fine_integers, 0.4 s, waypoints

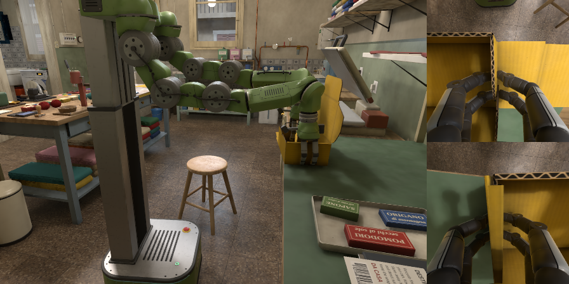R 664 -211 836, 7 0 -100, 3 100 0, 9, tips 18 -13 144, 18 12 143, -18 12 143, -18 -13 144. L 668 12 846, -3 -2 -100, 6 100 -2, 0, tips 19 3 145, 18 -10 139, -18 -7 139, -18 7 139. Base. Camera 405 -1128 1218, -8 94 -33, 100 8 0
66368,-21109,83555,516,30745,18,899,1810,-1294,14381,1842,1205,14301,-1842,1201,14342,-1842,-1273,14370,66809,1199,84553,-988,-31108,261,0,1873,283,14450,1842,-1042,13893,-1842,-660,13907,-1842,701,13942,0,0,0

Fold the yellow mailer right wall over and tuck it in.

66371,-21073,86036,499,30385,-41,3765,1811,-2699,14635,1842,2805,14601,-1842,2701,14542,-1842,-2672,14570,66740,1231,84236,-983,-31048,278,0,1932,-1282,13539,1842,493,13205,-1842,530,13235,-1842,-525,13267,3,-1,-6
